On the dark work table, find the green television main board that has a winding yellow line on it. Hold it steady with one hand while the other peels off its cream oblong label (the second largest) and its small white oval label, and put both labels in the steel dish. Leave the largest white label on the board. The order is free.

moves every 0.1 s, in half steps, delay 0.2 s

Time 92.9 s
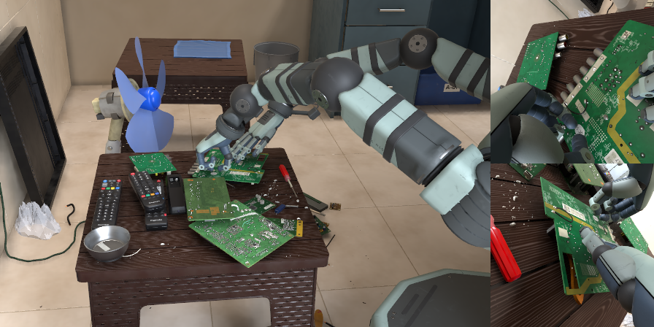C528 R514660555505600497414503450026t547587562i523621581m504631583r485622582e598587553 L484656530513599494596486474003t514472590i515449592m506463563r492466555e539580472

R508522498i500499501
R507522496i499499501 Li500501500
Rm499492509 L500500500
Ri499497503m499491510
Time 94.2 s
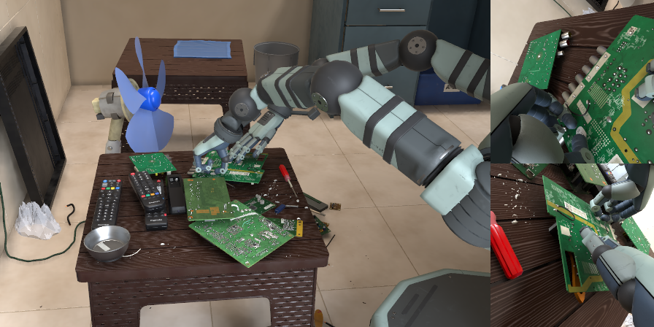C528 R514661555505600497414503449027t547587562i523621580m504632581r485623581e597589553 L482658530510599494596488476003t514472590i515450592m506463563r492466555e539582473

L515504500
Rm499487513 L508504500i500502500
Rm499486514 Li500503500
Ri501496504m499486514 Li500504499
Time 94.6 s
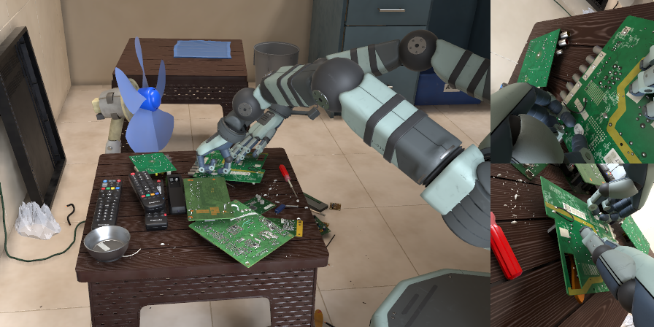C528 R514660555505600497414503449026t547587562i522621581m504631583r485622582e597588553 L484657529510599494596489476004t514472590i515446592m506463563r492466555e539580472

Rm499486514 Lt500503500i500502499
Rm499485515 L500502500
R510524497 L494500502i500501499
Rm499484515 L494498500491500505500
Ri500498502r500498502 L495496497478500512500
L501496498473498514500i500499500
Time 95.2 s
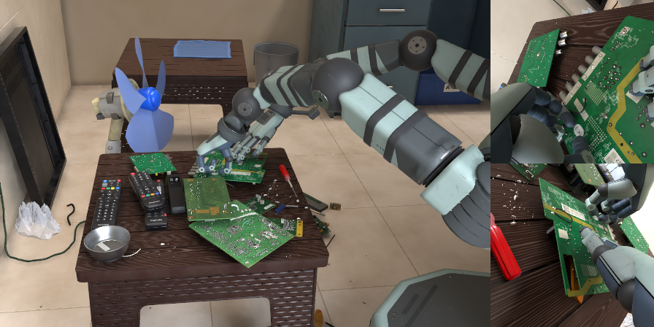C528 R514660555505600497414502449025t547587562i523619582m504630584r485621583e597588553 L484657529510599493596488476006t514474590i515447591m506463563r492466555e540581474

Rm499485514 L501496498471498514500
L501496498480498512500
hold
Ri500499502m499484514
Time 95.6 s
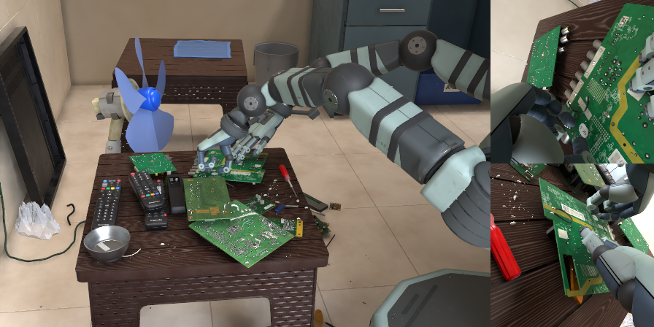C528 R514660555505600497414502449025t547587562i523619582m504630584r485621583e597589553 L483656528501597474597493478007t514475590i515446591m506463563r492466555e548588483

Ri500499501
Ri500499501m499483515r500499501 L500502500
L500506500
Ri500499501 L502510501
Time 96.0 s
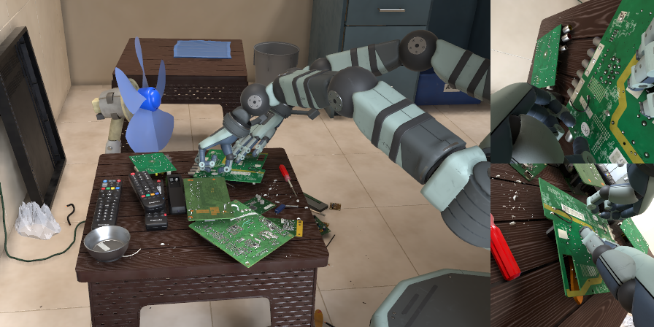C528 R514660555505600497414502449025t547587562i523620582m504630584r485621583e597589553 L483656528500596473598495479007t514475590i515446591m506463563r492466555e548588483

Rm498483515 L502514499
Rm498483516r501499501 L502516499
Ri500499501m499482516 L502516499i500500501
Rm499482516
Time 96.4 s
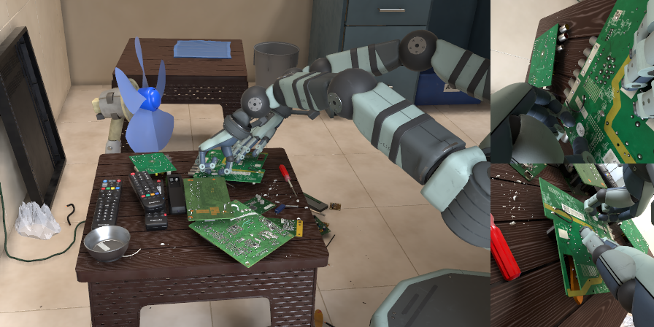C528 R514660555505600497414502449025t547587562i522620582m503630584r485621582e597589553 L483658528499596474598495479007t514475590i515446591m506463563r492466555e548589484

hold
Rm499481517
hold
Lt501496501i500503501
Rm500480517 Li500504501
Rr500499501 L504512499498502499500
Li500504501
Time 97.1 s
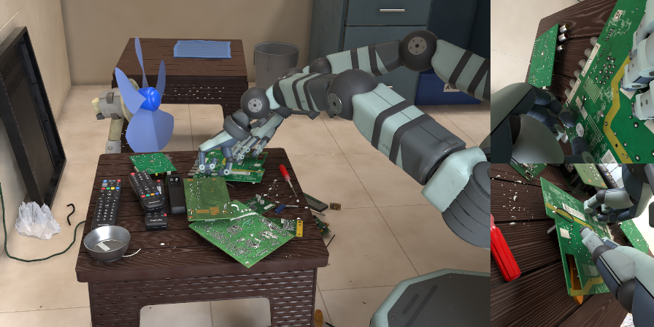C528 R514660555505600497414502449025t547587562i522620581m503630584r485621582e597589553 L483658529499597474598496479005t514473590i515448591m506463563r492466555e548589484

Rm499480517 Lt500502500i500501500
Ri501499501m499479517 L503514497t501499499i501503499m500500498r500500498
Lm500500497
Lt501497499i501503499r500500497
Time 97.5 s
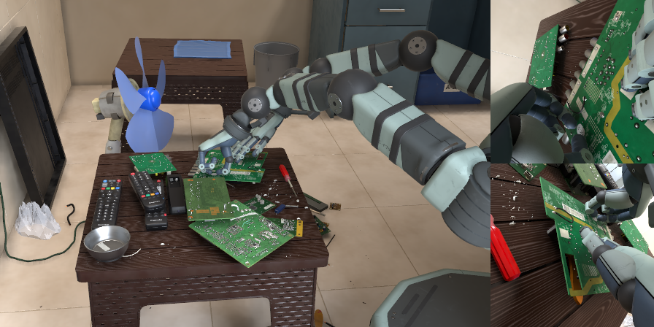C528 R514660555504600497414502449025t547587562i523620581m503630585r485621582e597589553 L483658529498596473598496479003t514472589i515450591m506463562r492466554e548589484

Rm500479517r501500500 Li500504499m500500497
Ri500499502
Rm500479518 Lt501496499i501505499m500500497r500500498
hold
Rm500478518
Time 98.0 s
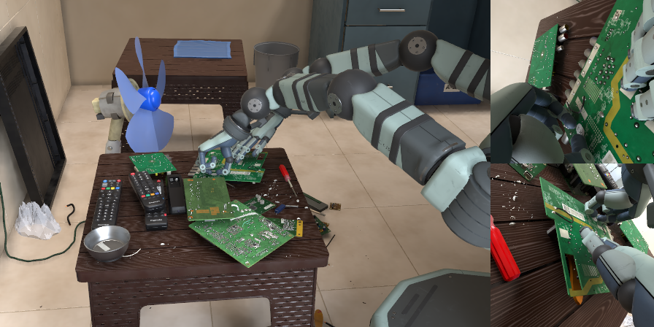C528 R514660555504600497414502449025t547587562i523621581m504629585r486621582e597589553 L483658529498596473598496479003t514472589i515450590m506463558r492466552e548589484

Ri499497503 L504508499m500500497r500500498
L504504499
Ri500498502r499500500 L504502499
Ri501500500 L504498499t500497499i500504499m500499498r500499498
Rm499478518 L502496499t500497500
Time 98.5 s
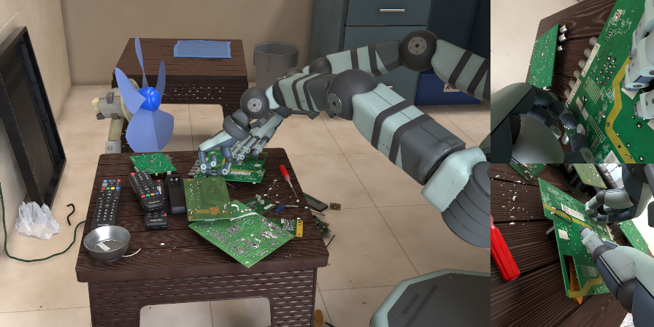C528 R514660555504600497414502449025t547587562i522620582m504629585r486621582e597589553 L483658529499596473598495479000t515469588i516453589m506463554r492466549e548589484

L500496500i500502500
Ri500500499 Lt500498500i500502500r500499499
Lt499502502i499498503m500501507r500501505
Rm499477518 L499500498t499499502i500501502m500501510r500501508
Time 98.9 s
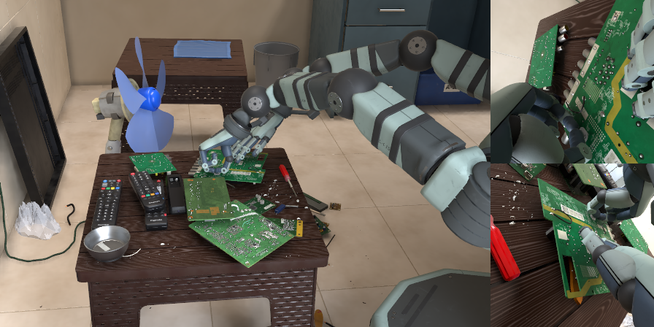C528 R514660555504600497414502449025t547587562i523620582m504629585r485621582e597589553 L484657529499596473597495478000t515467588i516456589m506462553r492465548e548589484

Lt499497501i500502501
R500500500500500500500 Lt500496501
Lt500499499r500500501
Rm499480515 Lt501496498i501504498m500500498r500500499
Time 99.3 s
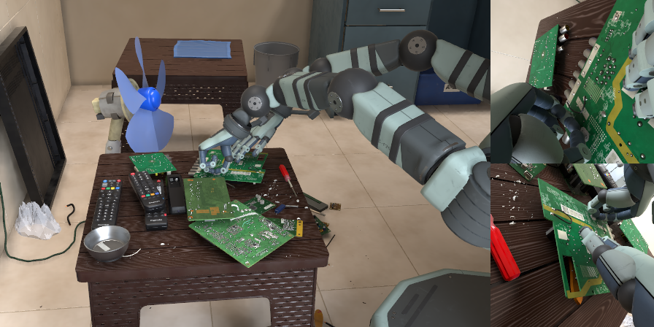C528 R514660555504600496414501449024t547587562i523620581m504628586r485621582e598588554 L483657529499596473597495478000t514466590i516456592m506463562r492466555e548589484

Rm499483511 Lt501494497i501506497m500500497r500500497
Rm499485510
Rm499487509 Lt501495497m500500498
R508516500m499488508 L502496499t501498498i501502498
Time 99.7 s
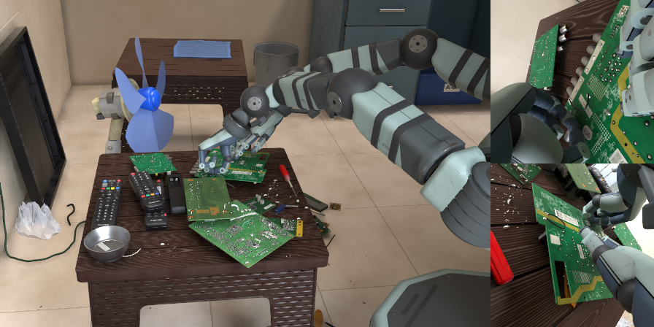C528 R513659555501600496414499449020t547587562i523620581m504620594r485621582e598588554 L483657529499596473597495478000t514465590i516457592m506463560r492466553e548588484

R508518500503500489500m499490508 L502492499t501503499i500496499m499500501r500500502
R508520500m499491507 L502492501499500498500t500508500i499490500r500500503
R508522500503502489500m499492507 L504496501498500494500m500500503
R510524499503502489500m499493506 L505500503498500492500
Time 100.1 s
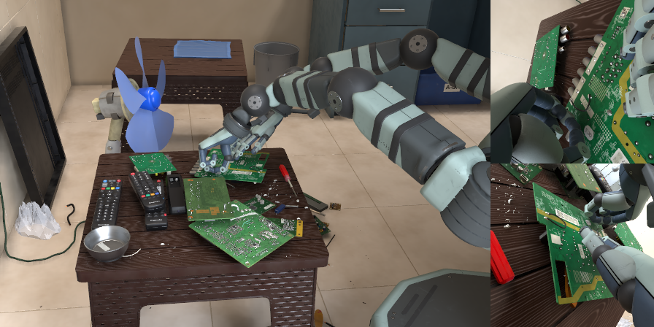C528 R513659555502600496414500448022t547587562i523620581m504623592r485621582e598588554 L484656529499596473597495478000t515467590i516455591m505463560r492466553e549588484

R510524497505500486500m498493506 L505500503498498494500
R508526498505500486500m498492507 L505500503498498494500
R507526496505500486500 L504500501498498492500
Rm498490509
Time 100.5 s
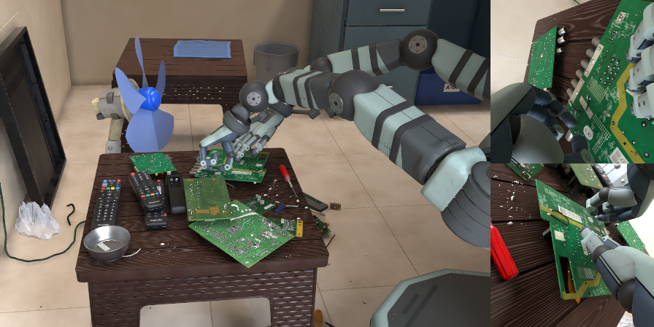C528 R514660556503600496414501449024t547587562i523620581m504627588r485621582e598588554 L485656530503596472597491479005t514473590i515447592m506463562r492466555e549590485

hold
Ri500500501
hold
Rm497488512
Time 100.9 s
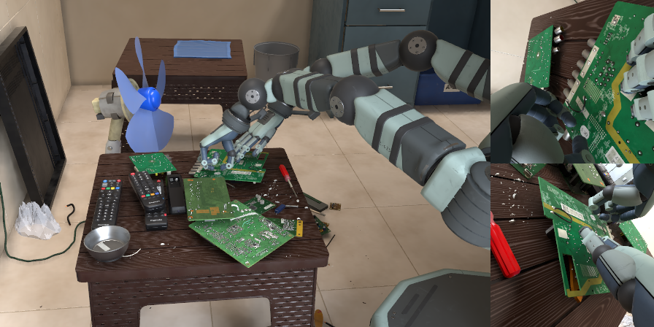C528 R514661556504600496414501449025t547587562i523621581m504630584r485622582e598589554 L485655530507595471597487480006t514473590i515447592m506463562r492466555e550593486

Rr501500500 L499504496
L496508493502500499500
L496510495
Ri499500500m498487513 L499510496
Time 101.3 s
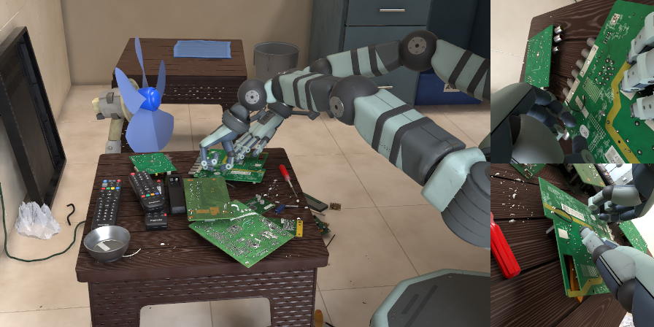C528 R514661556504600496414501449026t547587562i523621581m504630584r485622581e598589554 L485656529507596471597487480006t514473590i515447592m506463562r492466555e549592486

L503508497
L506504498
Ri500499501m498486514 L512502499
L516500500
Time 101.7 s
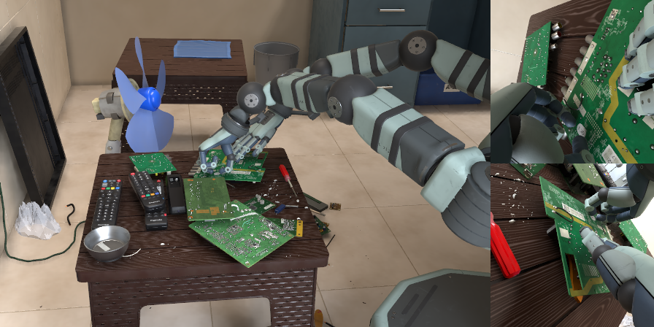C528 R514661556504600496414501449026t547587562i522622580m504630584r486622581e598589554 L485657529507596472597487480006t514473590i515447591m506463562r492466555e549592485

Rr500500501 L513502501
Ri501499501m498487513 L506504500
L504504501i500503500
hold
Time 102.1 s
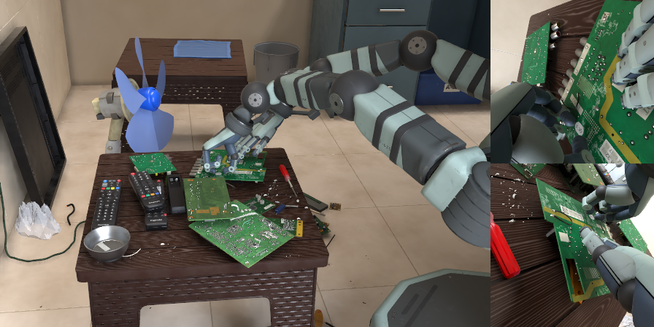C528 R514661556503600496414501449026t547587562i522621581m503630584r485622581e598589554 L487657529506596472597488480007t514473590i515445592m506463562r492466555e549590485

Ri501499502r500497503
L502502499i500503499
Rr500498501
Rm499487512r499501498 L501500498i500503499
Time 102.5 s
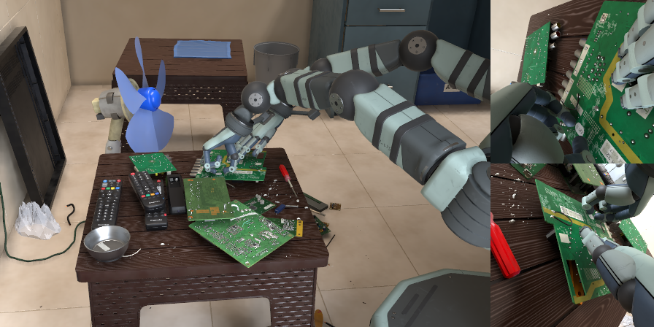C528 R514660556503600496414501449026t547587562i523621581m503630585r485621583e598589554 L487657529506596472597488480006t514474590i514446592m506463562r492466555e549590485

Ri500499501r499501499 L501498498i500504499
Rr499500500 L499496498
Ri499498501m499484514r500500501 L496494499i500499500
Ri499499500 L493492498
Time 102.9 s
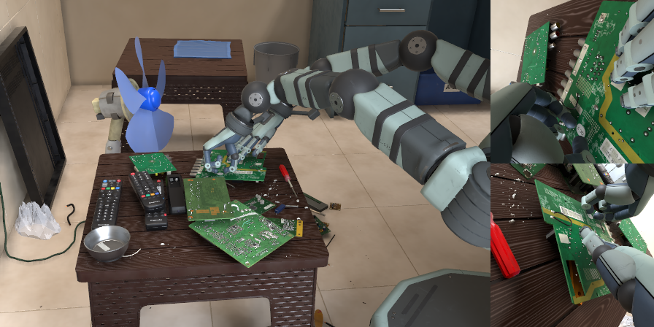C528 R514660556503600496414501449025t547587562i523620582m503630584r485622581e598589554 L487656529507596472597487480005t514474590i515449591m506463562r492466555e549589485

Ri499500499 L492494500
Ri500500499 L494496500
Ri500500498
Ri500500498m500485513 L499500498
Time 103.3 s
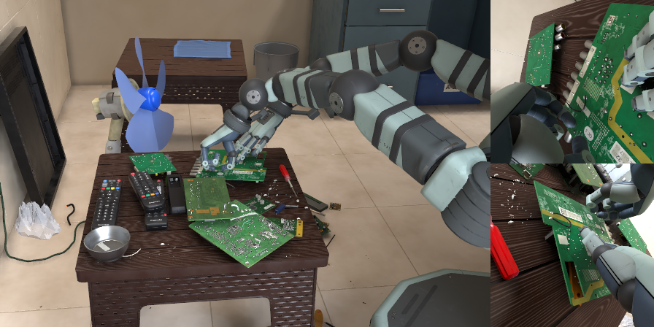C528 R514660556503600496414501449024t547587562i522619583m503629585r485622582e598589554 L486655529507596472597487480006t514474590i515447592m506463562r492466555e549590485

Ri500500498
Ri501501497
Ri501502496m500484514 L504506499500492500500
Ri501502495 L506510500501484502500
Ri500503494 L508512500501486502500
L506510498
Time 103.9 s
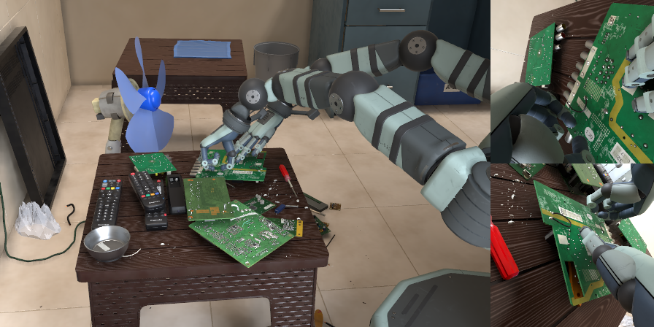C528 R514660556503600496414501449025t547587562i523620582m503629585r485622582e598589554 L486656529508596472598487483006t514474590i515447592m506463562r492466555e550593486

Ri500499501 L504506499
Ri500497505 L506504498
L510502497
Ri500499502m500483515 L512502497
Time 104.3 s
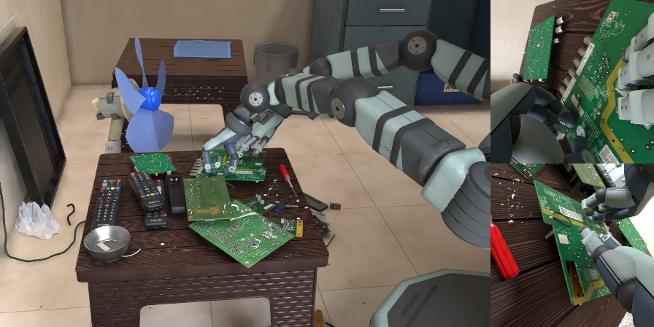C528 R514660556503600496414501449025t547587562i523622579m503629585r485622582e598589554 L487657529508596473599488488006t514474590i515447591m506463562r492466555e551593487

L510502497
hold
hold
hold
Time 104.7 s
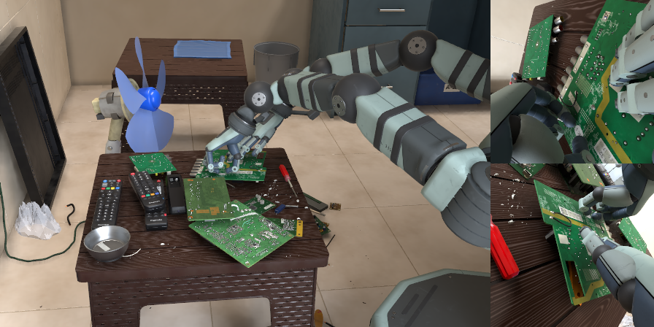C528 R514660556503600496414501449025t547587562i523620581m504629585r485622582e598589554 L489657529508596473599488488006t514474590i515447591m506463562r492466555e551591486

Rm500483516 L507504496
Ri499500500 L512502492i499500501
L516502491
L514502492
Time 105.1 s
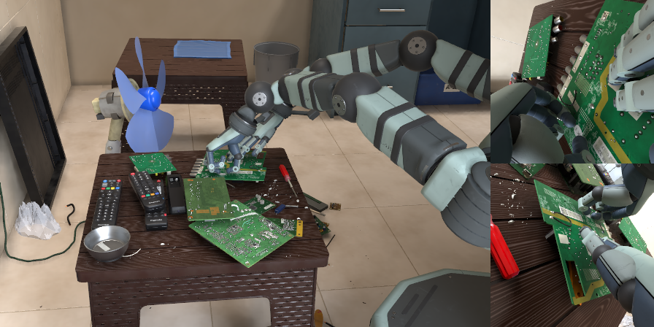C528 R514660556503600496414501449025t547587562i523620581m504629585r485622582e598589554 L490657529508596473599489488006t514474590i515447591m506463562r492466555e551590486

L511502495
hold
Ri501500500
Li499499501
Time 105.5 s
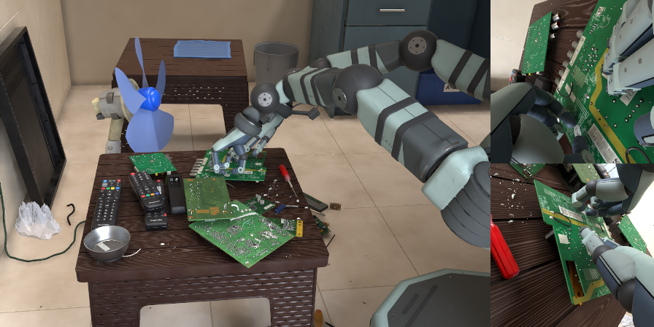C528 R514660556503600496414501449025t547587562i522620581m504629585r485622582e598589554 L492657528508596473599489488006t514474590i515447591m506463562r492466555e551587485

Rm500482515 L501504498
L503504495
L506504490
L508502490
L509502489
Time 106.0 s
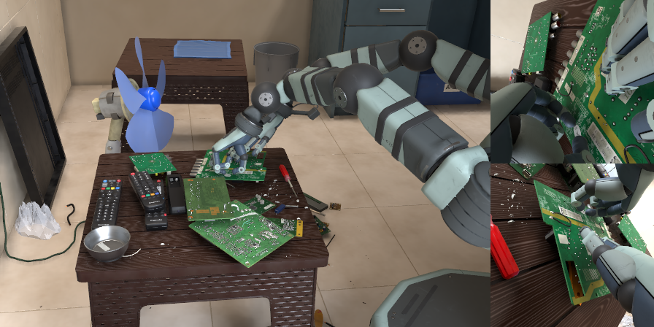C528 R514660556503600496414501449025t547587562i523620581m504629585r485622582e598589554 L492657528508596473599489488006t514474590i515447592m506463562r492466555e551586485

hold
hold
Li500500501
hold
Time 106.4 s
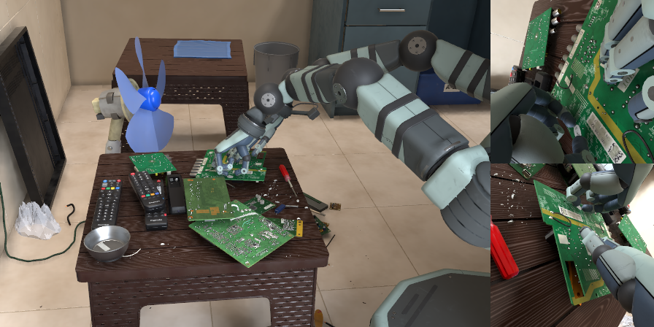C528 R514660556503600496414501449025t547587562i523620581m504629585r485622582e598589554 L494656526508596473599489488006t514474590i515447592m506463562r492466555e550583483

hold
L505504496
L509502495
L512502497
Rm499483515 L512502497
hold
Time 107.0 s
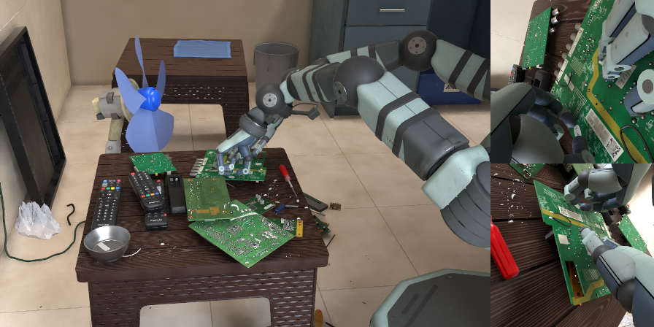C528 R514660556503600496414501449025t547587562i523620581m504629585r485622582e598589554 L495656526508596473599488488006t514474590i515447592m506463562r492466555e550582483

hold
hold
Rm500482516 Le494510502
hold
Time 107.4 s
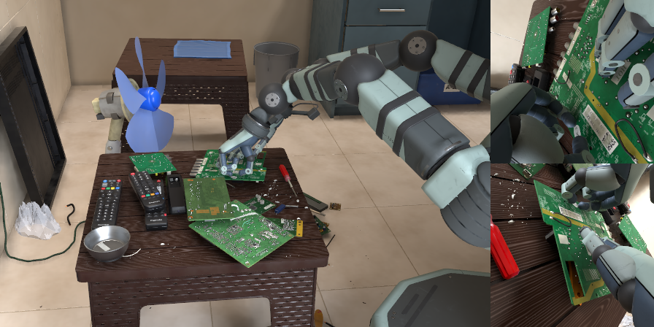C528 R514660556503600496414501449025t547587562i523620581m503629585r485622582e598589554 L496656526508596473599488488006t514474590i515447592m506463562r492466555e550581482

Le487518499
L504504499499496498500i499499500
L508502498499486498500
L512502497498480501500
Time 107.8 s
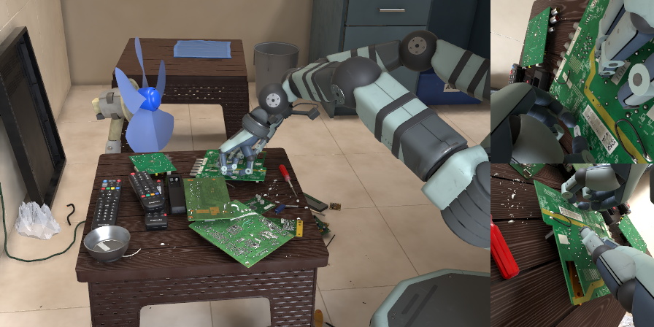C528 R514660556503600496414501449025t547587562i523620581m504629585r485622582e598589554 L496656526509596473599488489006t514474590i515447592m506463562r492466555e548584482

L512502499498478501500
L512502499498478499500
Rm499481516 L512502499498476499500
L510502497498482501500i500501500
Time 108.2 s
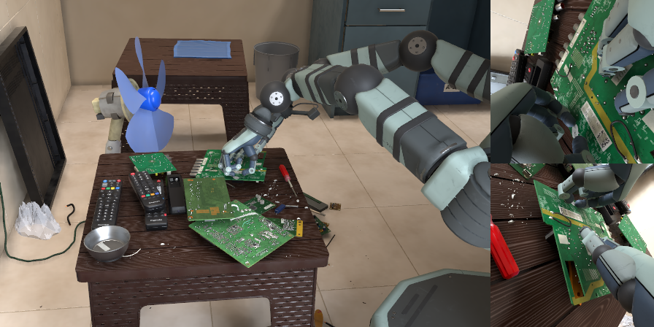C528 R514660556503600496414501449025t547587562i523620581m504629585r485622582e598589554 L499656526513596473599488504006t514474590i515446592m506463562r492466555e552589487

L506502498
L501502498500498500500
hold
hold
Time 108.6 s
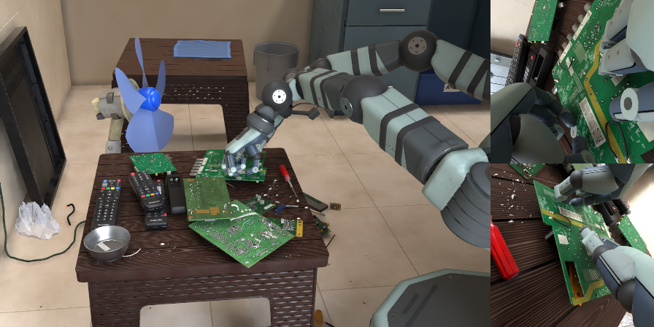C528 R514660556503600496414501449025t547587562i523620581m503629586r485622582e598589554 L500656526514595474599489512006t514474590i515447591m506463562r492466555e555593489

Rm500481515
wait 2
Rm500481516 L502502499500514500500
L507502502502526499500
L509502504502534499500
Rm500481516 L510500506502532499500
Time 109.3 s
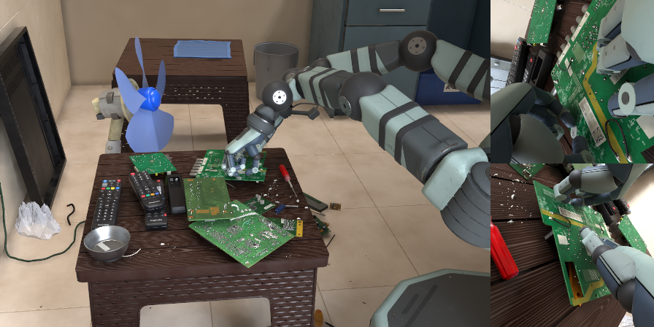C528 R514660556503600496414501449025t547587562i523620581m504629585r485622582e598589554 L500656526512595473599489504006t514474590i515447591m506463562r492466555e553588486

L507500504501522498500
hold
L499502498
hold
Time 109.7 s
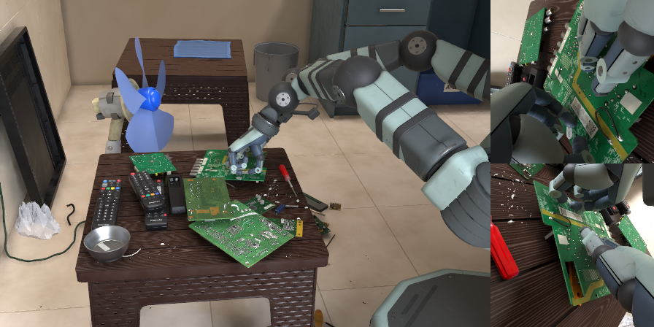C528 R514660556503600496414501449025t547587562i523620581m504629585r485622582e598589554 L501656527508596472598488487006t514474590i515447591m506463562r492466555e549582482

L499500498t500502500i499497501
L499494498t500506500i499493501
L497486497502500499500t499509500i498488500
L496486493508498500500i499492499
L495492489515498500500t500504500i500497499
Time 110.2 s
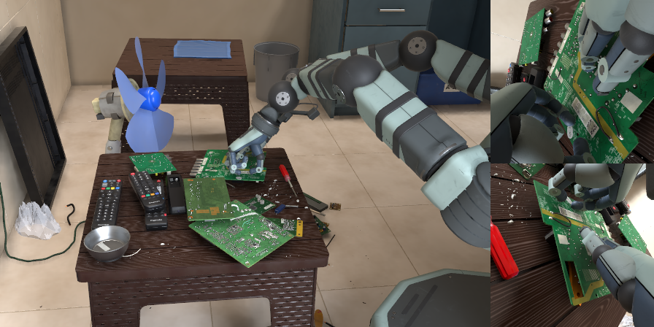C528 R513660556503600496414501449025t547587562i523620581m504629585r485622582e598589554 L501655526509596472598488487014t514479590i514441592m506463562r492466555e549581481

L494498487516500500500i500501500
L493496489518500497500
L495498489518498497500
L495496489516498500500
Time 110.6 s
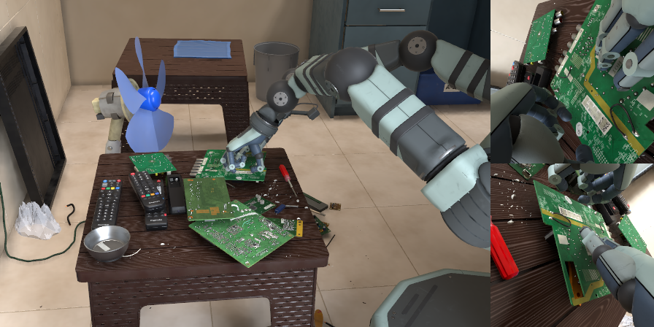C528 R513660556503600496414501449025t547587562i523620581m504629585r485622582e598589554 L500654525509598483598488487019t514483590i514438592m506463562r492466555e543576473

Rm500481517 L498498494510500499500
hold
hold
Rm500481516
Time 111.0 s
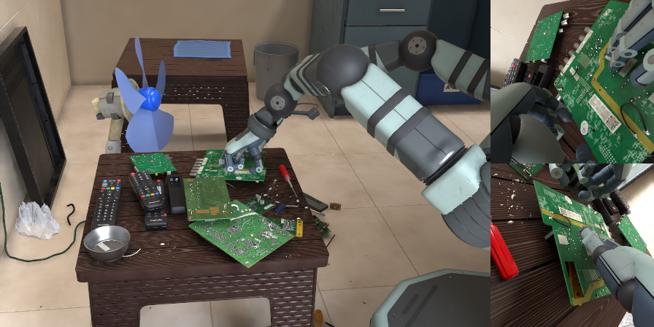C528 R514660556503600496414501449025t547587562i523620581m504629586r485622582e598589554 L500653524510599491598489487019t514483590i514438592m506463562r492466555e539574468

Rm500481517 L499500498500498500500t500502500i500498500
Rm500481516 L502500499500488500500t499505500i499496500
L504498501498478501500t499504500
Rm500479517 L507498502498472499500
Rm500481516 L505498503498472499500i500499500
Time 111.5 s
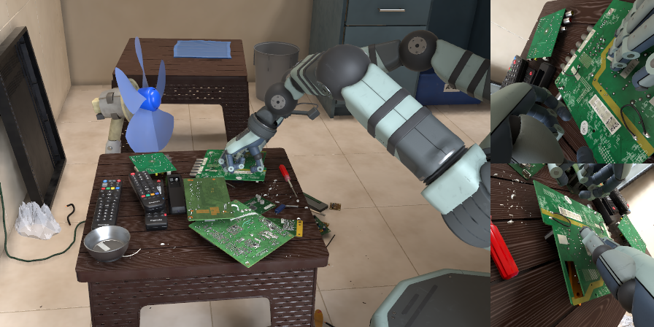C528 R513660556503600496414501449025t547587562i523620581m504629586r485622582e598589554 L500653524510599492599489492023t513486590i513436592m506463562r492466555e540574469

L502500501500482500500
L502500499500494500500
Rm499482515
L500500500
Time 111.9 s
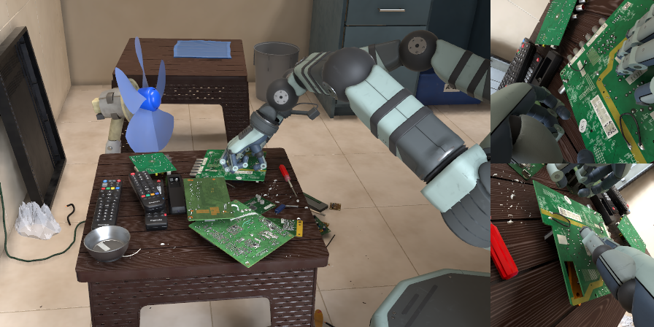C528 R513660556503600496414501449025t547587562i523620581m504628586r485622582e598589554 L501653524512599493599489508025t513487590i513434592m506463562r492466555e543577474

hold
Rm500483514 L500502500
L500510500
L500518500
L500520500
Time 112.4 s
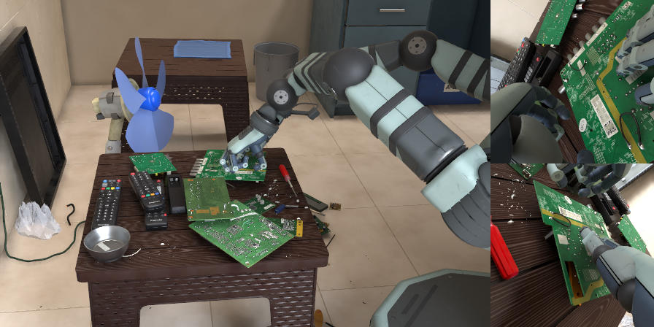C528 R514660556503600496414501449025t547587562i523620581m504629585r485622582e598589554 L501653524512599492599488507025t513487590i513434592m506463562r492466555e543577474

L502514499
L504506499
L506502500
L508502500
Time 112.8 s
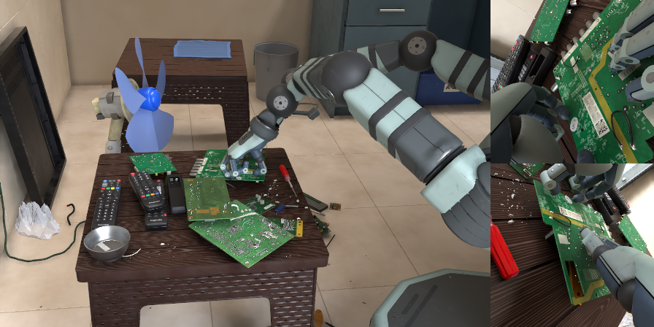C528 R514660556503600496414501449025t547587562i523620581m504629585r485622582e598589554 L501656524512599492599489507025t513487590i513434591m506463562r492466555e543578475

L510502499
Rm499482515 L508502500
hold
hold
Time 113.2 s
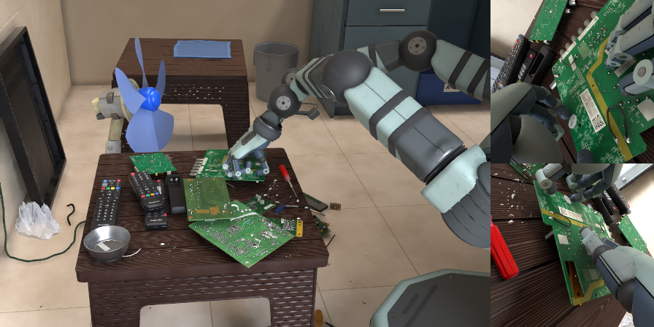C528 R514660556503600496414501449025t547587562i523620581m504629585r485622582e598589554 L503656524512599492599489507026t513487590i513434591m506463562r492466555e543578475

hold
Rm500482516 L504502499
L506502500
L508502500
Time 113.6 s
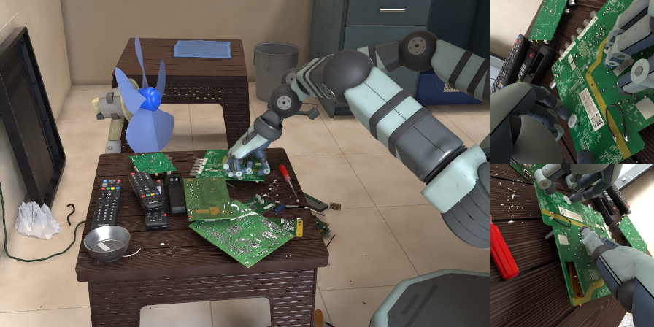C528 R514660556503600496414501449025t547587562i523620581m503629585r485622582e598589554 L503656524512599492599489507026t513487590i513434591m506463562r492466555e543578475

L509502502
L508502500
L508502500
hold
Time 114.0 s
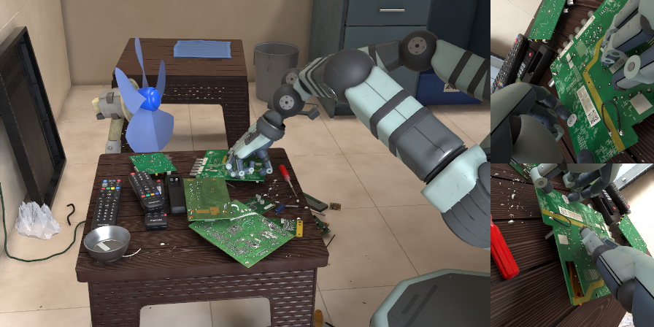C528 R514660556503600496414501449025t547587562i523620581m504629585r485622582e598589554 L505656525512599492599489507026t513487590i513434591m506463562r492466555e544577475

Rm500481516 L502502499
hold
hold
L506502498500502500500
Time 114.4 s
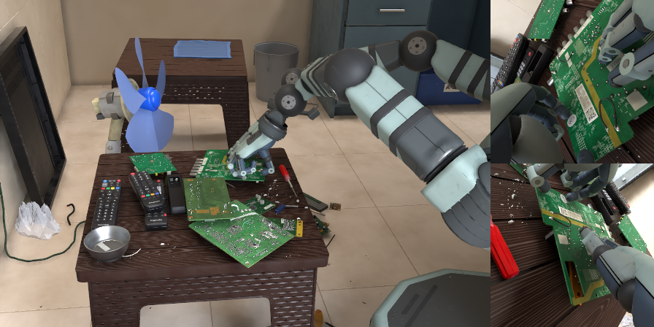C528 R514660556503600496414501449025t547587562i523620581m504629585r485622582e598589554 L505656525512599492599489507026t513487590i513434591m506463562r492466555e544577475

L512502499500506500500
L516500498500508500500
L516500498500508500500
L514500498501508498500
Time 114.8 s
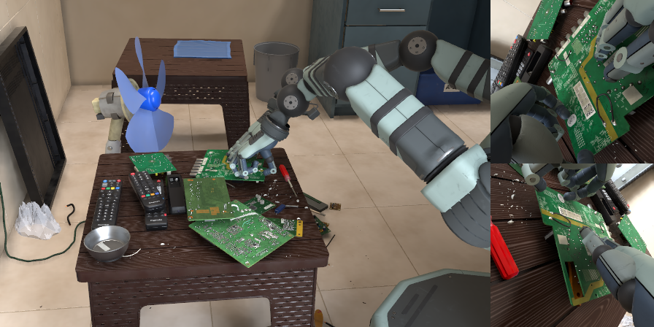C528 R514660556503600496414501449025t547587562i523620581m504629586r485622582e598589554 L507656525511599492599489504026t513487590i513434591m506463562r492466555e544576474

L512500499501508498500
L508502498
L504502499500502500500i500501500
hold
